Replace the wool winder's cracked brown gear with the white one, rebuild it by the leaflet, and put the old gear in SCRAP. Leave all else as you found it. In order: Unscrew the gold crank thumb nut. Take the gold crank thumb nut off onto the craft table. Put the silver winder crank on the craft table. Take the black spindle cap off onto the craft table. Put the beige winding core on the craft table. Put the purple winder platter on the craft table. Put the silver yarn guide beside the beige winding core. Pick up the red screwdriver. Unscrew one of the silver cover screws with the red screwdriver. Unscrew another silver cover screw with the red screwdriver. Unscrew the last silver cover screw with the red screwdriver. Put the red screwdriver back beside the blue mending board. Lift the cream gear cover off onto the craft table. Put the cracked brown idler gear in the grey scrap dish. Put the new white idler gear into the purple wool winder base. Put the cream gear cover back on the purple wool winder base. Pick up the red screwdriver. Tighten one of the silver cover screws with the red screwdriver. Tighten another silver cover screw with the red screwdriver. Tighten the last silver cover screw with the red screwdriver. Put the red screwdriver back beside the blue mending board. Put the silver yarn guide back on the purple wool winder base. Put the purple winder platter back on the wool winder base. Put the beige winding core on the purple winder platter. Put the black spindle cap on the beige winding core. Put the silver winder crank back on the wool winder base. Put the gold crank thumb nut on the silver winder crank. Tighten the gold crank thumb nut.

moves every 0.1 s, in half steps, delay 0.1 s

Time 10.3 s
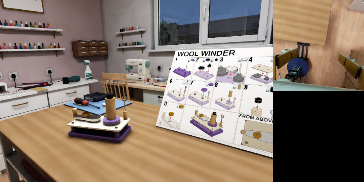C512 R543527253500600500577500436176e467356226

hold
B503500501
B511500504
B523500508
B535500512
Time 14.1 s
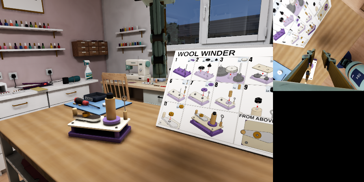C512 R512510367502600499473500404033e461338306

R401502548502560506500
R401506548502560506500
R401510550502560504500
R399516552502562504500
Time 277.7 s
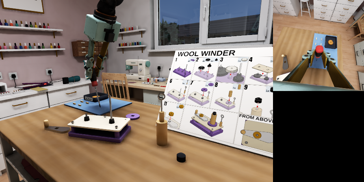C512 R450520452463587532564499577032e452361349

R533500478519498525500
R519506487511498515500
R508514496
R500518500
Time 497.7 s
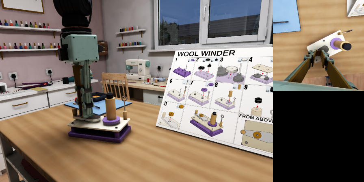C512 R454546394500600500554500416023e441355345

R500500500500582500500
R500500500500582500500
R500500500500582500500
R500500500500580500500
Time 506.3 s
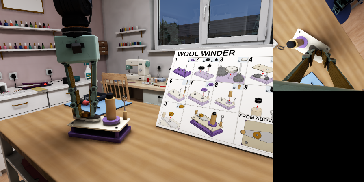C512 R454545393500600499400500491033e440354344

R490394473
R490378467
R490378465
R492390468
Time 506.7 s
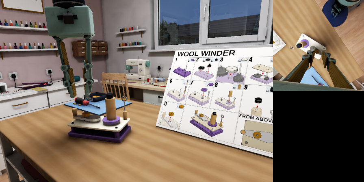C512 R452524388501600501400501491033e435341325

R492404472
R493430480
R495454488
R498480496
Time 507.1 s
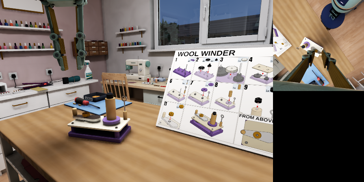C512 R451504382501600501400501491033e429331306

hold
R500502500
hold
hold
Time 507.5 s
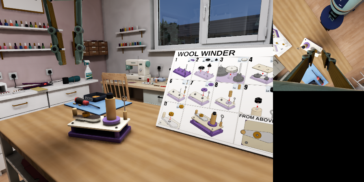C512 R450501382500600500400500491033e429330304

hold
hold
hold
hold
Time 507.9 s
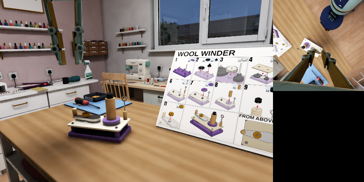C512 R450501382500600500400500491033e429330304

hold
hold
hold
hold
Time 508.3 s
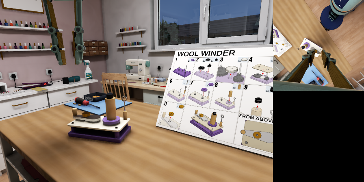C512 R450501382500600500400500491033e429330304

done
